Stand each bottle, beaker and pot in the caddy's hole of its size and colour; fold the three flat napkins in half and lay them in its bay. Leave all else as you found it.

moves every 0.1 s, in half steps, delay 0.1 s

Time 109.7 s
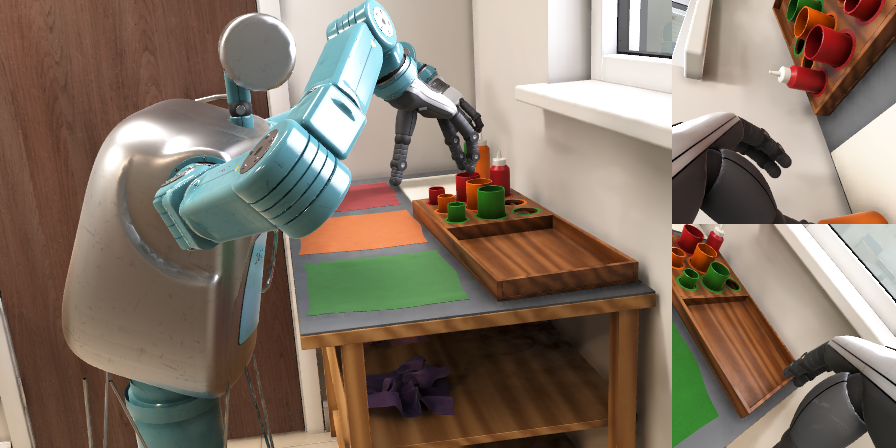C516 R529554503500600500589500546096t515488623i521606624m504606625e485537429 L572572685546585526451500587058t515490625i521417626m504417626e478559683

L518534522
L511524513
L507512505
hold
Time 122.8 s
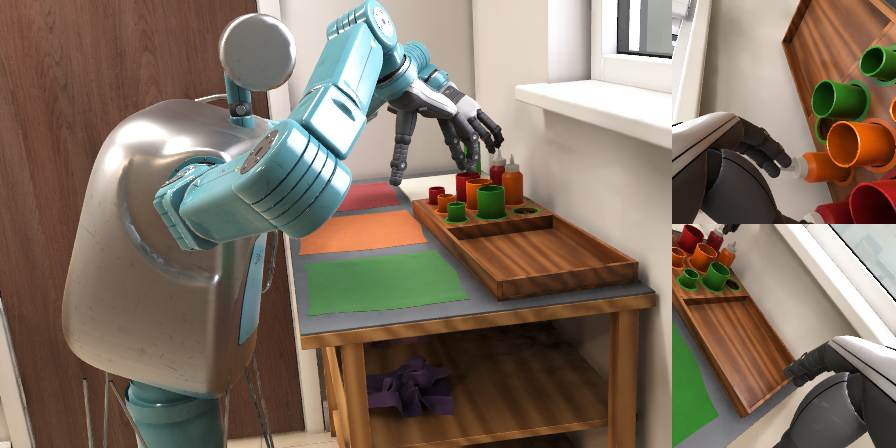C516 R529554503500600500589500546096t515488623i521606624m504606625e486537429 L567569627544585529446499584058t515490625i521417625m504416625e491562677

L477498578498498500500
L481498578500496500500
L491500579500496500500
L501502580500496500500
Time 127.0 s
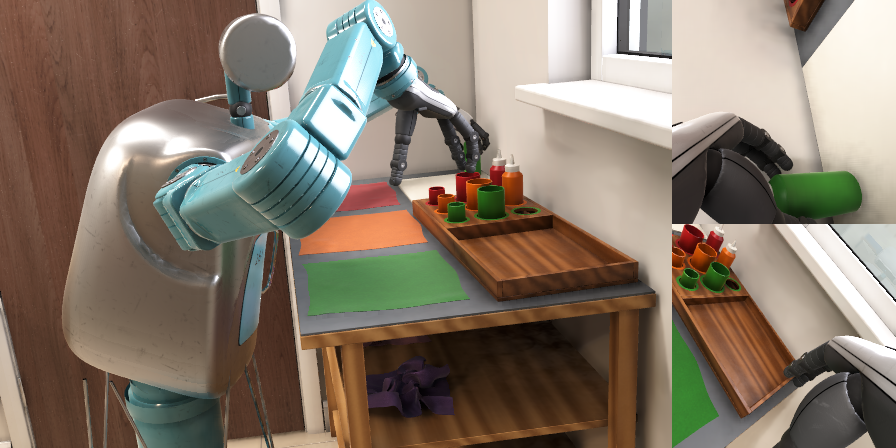C516 R529554503500600500589500546096t515488623i521606624m504606625e486537430 L579588711541585534436499577048t515485625i521422625m504421626e489562678

Lt500496500i500505500m500505500
Lt500496500i500505500m500505500
Lt500496500i500505500m500505500
Lt500495500i500505500m500505500
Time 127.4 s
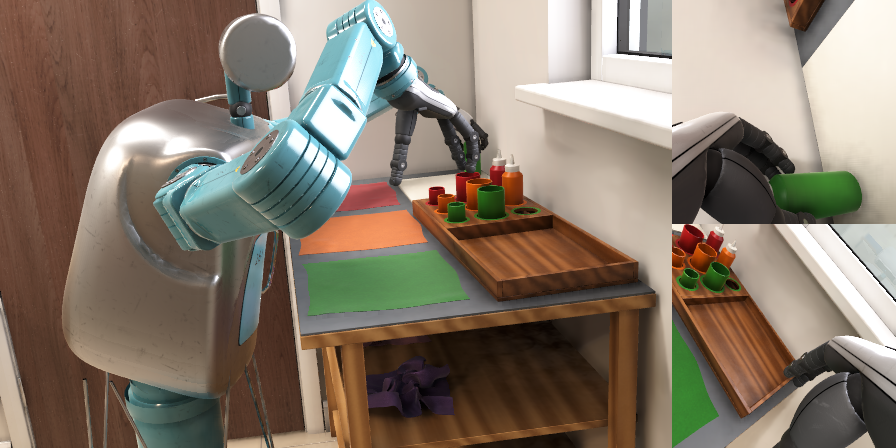C516 R529554503500600500589500546096t515488623i521606624m504606625e486537430 L579588711541585534436499577038t515481625i521428625m504427626e489562678

Lt500500499i500505500m500501500
Lt500496499i500502499m500502499
Lt501488497i500506498m500504498
Lt501479496i499509498m500506498
Lt501479495i499511497m501507498
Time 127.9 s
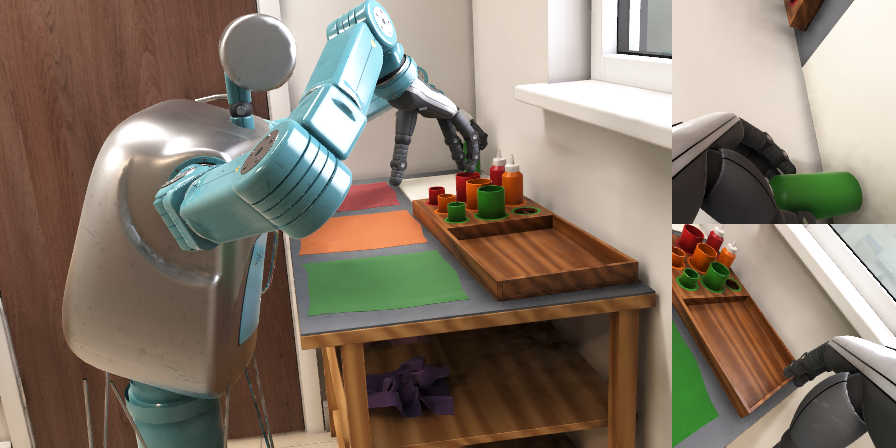C516 R529554504500600500589500546096t515488623i521606624m504606625e486537430 L579588711541585534436499577035t516479624i521430625m504429625e489562678

hold
L500500500i500512497m501508498
Lt501481496
hold
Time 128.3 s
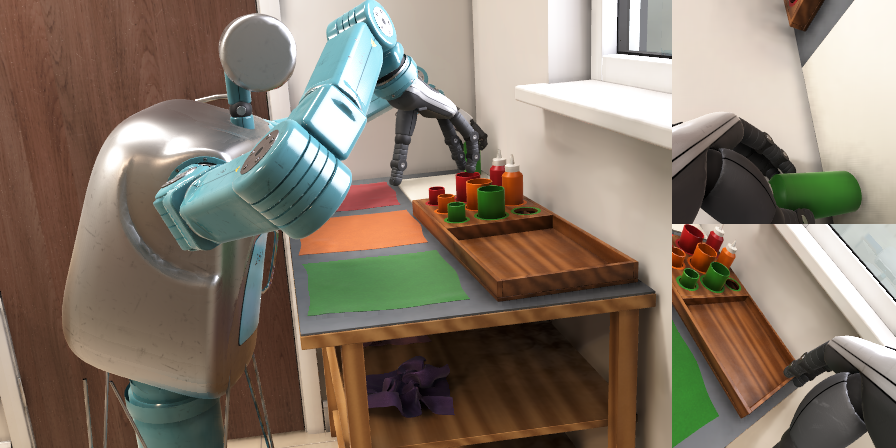C516 R529554503500600500589500546096t515488623i521606624m504606625e486537430 L579588711541585534436500577034t516479624i522430625m504429625e489562678

hold
L498492500
L496480498
L492460495
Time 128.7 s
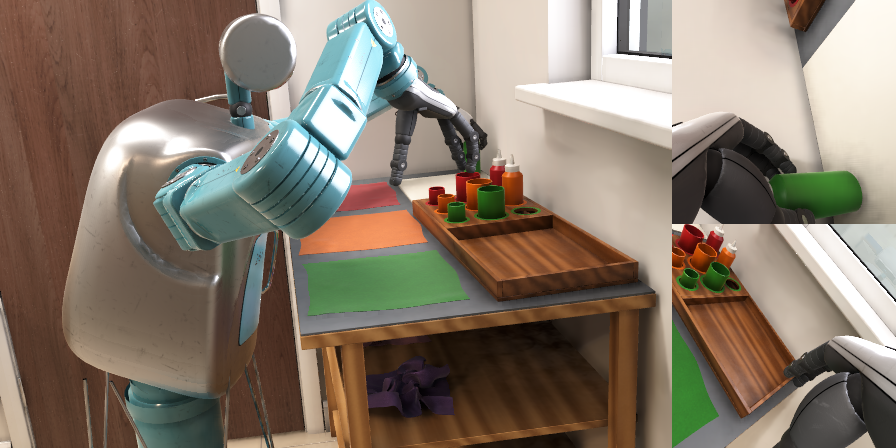C516 R529554504500600500589500546096t515488623i521606624m504606625e486537430 L578585711540585534436499577034t516479624i522431625m504429626e489561679

L487446489
L484448473
L480458458
L477468446498500500500
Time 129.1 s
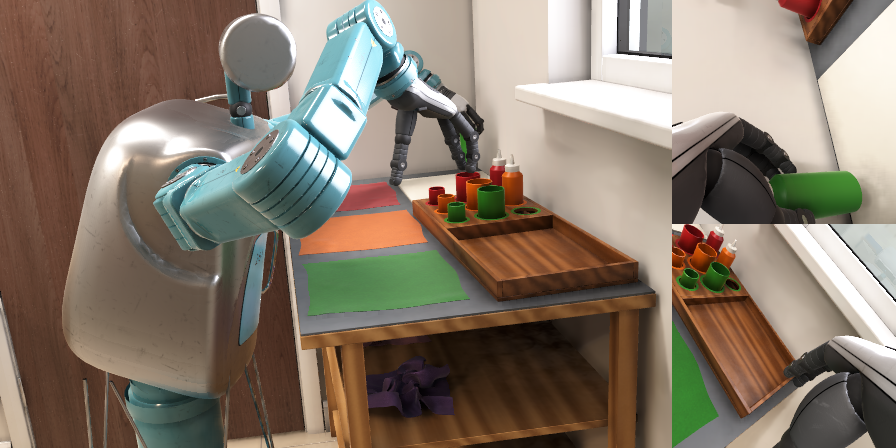C516 R529554504500600500589500546096t515488623i521606624m504606625e486537430 L574575704540585535436499577034t516479624i522431625m504429626e484560681

L477472440
L476474436
L476474436
L476474436
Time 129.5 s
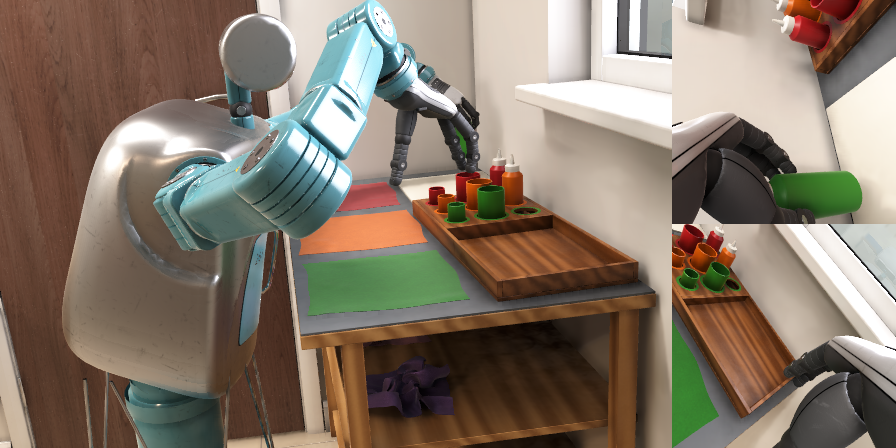C516 R529554504500600500589500546096t515488623i521606624m504606625e486537430 L570570693540585534436500577034t516479624i522431625m504429626e475559684

L478474436
L478474438
L480476437
L482482435500504500500
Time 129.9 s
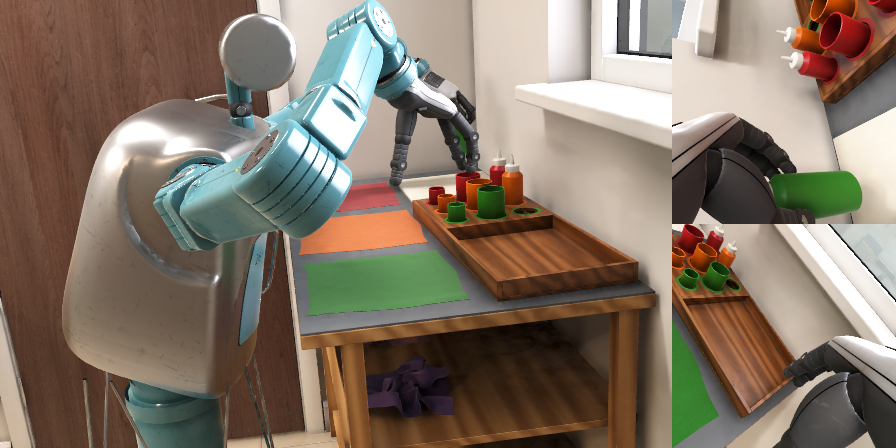C516 R529554504500600500589500546096t515488623i521606624m504606625e486537430 L566565679541585534436500577034t516479624i522431625m504429626e471557685

L488488431500506500500e496490502
L492494428498506500500e500492500
L494496428498506500500e510502497
L494500428500508500500
